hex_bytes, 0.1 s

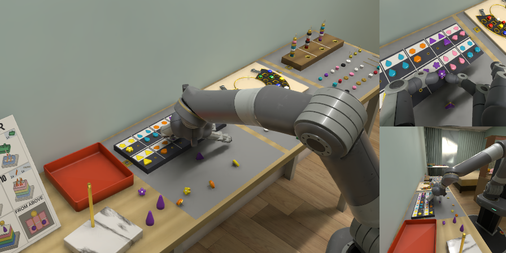R 37 897 1187, -3 77 64, 99 -7 14, 13, tips 0 -21 158, 30 113 166, 0 15 160, -30 113 166. Base. Camera 939, 3 59 81, 100 -5 0

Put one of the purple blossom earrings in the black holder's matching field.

7FD8128108187FA814FFF800800800800800800800800800800800800800800800
